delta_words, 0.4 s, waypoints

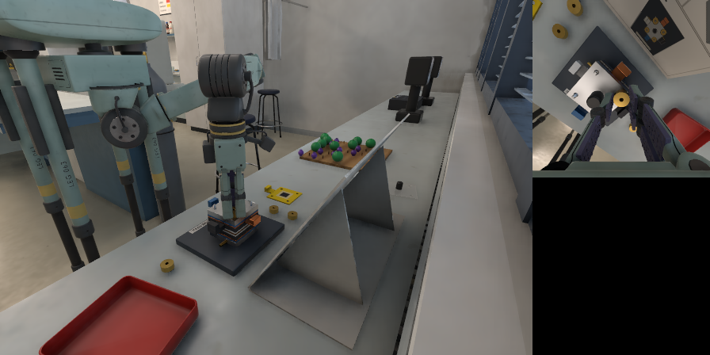R -70 274 463, 0 100 0, 18 0 -98, 24. Base. Camera 386, 0 42 91, 100 1 0

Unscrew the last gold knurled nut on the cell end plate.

R left 1 near 1 ccw 31 open 15 B500500500
